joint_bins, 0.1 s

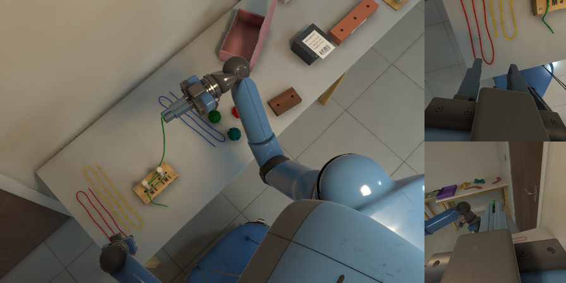R joints 16 20 112 93 -96 -48, 519 -111 1356, 15 99 -3, 99 -15 0, 2. L joints 6 -10 113 8 -90 -29, 425 220 968, 25 -11 -96, -41 -91 0, 42. Torso joints 845. Base. Camera 156 73 2366, 22 -21 -95, -69 -72 0

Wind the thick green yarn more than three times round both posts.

118 118 138 119 136 129 1 128 128 128 128 128 128 115 128 128 128 128
